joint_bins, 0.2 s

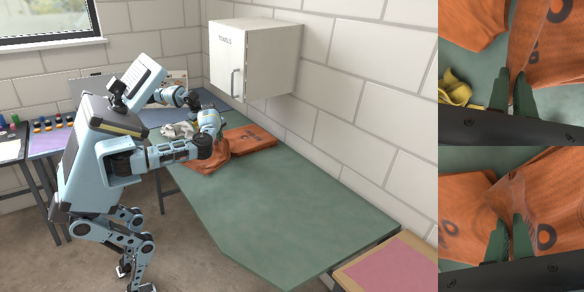R joints 119 12 -81 74 -110 89 145, 637 -35 136, 31 0 -95, -94 -11 -31, 7. L joints 122 32 -85 92 -105 87 -24, 615 153 138, 31 1 -95, -94 -11 -31, 7. Torso joints 365. Base. Camera -30 -1273 950, 40 75 -52, 88 -47 -1

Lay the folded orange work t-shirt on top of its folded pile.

126 132 129 134 122 125 147 12 128 122 126 113 125 123 104 11 128 128 128 128
